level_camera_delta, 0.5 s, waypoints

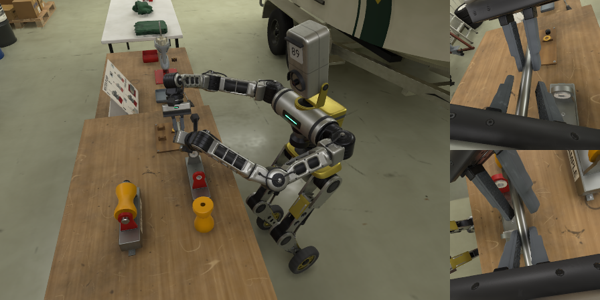R -181 733 952, 10 89 -45, -97 -1 -22, 15. L -170 733 908, -47 53 71, 85 50 20, 36. Base. Camera 961, 0 65 76, 100 -1 0

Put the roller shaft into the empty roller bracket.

R500499500499500499485 L501501499501500501464 B500500500
